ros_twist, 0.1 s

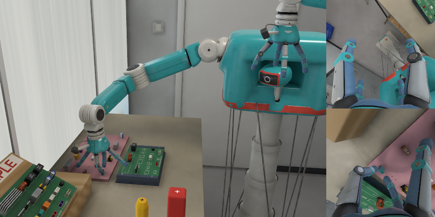R 363 -631 895, -1 11 -99, -100 -9 0, 23, tips 0 -18 123, 94 0 110, 0 18 123, -92 0 112. L 350 -56 1304, 0 0 -100, 0 -100 0, 126, tips 0 73 123, 73 0 123, 0 -73 123, -73 0 123. Base. Camera 1305 -226 1512, -92 -17 -35, -19 98 2

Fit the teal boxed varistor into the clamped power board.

right_twist: {linear: {x: -0.005, y: -0.003, z: -0.035}, angular: {x: 0.00, y: 0.00, z: 0.00}}
right_gripper: {position: 0.013}
right_thumb: {thumb_x: 0.000, thumb_y: 0.000, thumb_z: 0.000}
right_index: {index_x: 0.000, index_y: 0.000, index_z: 0.000}
right_middle: {middle_x: 0.000, middle_y: -0.010, middle_z: 0.000}
right_ring: {ring_x: 0.000, ring_y: 0.000, ring_z: 0.000}
left_twist: {linear: {x: 0.000, y: 0.000, z: 0.000}, angular: {x: 0.00, y: 0.00, z: 0.00}}
left_gripper: {position: 0.126}
left_thumb: {thumb_x: 0.000, thumb_y: 0.000, thumb_z: 0.000}
left_index: {index_x: 0.000, index_y: 0.000, index_z: 0.000}
left_middle: {middle_x: 0.000, middle_y: 0.000, middle_z: 0.000}
left_ring: {ring_x: 0.000, ring_y: 0.000, ring_z: 0.000}
cmd_vel: {linear: {x: 0.000, y: 0.000}, angular: {z: 0.00}}
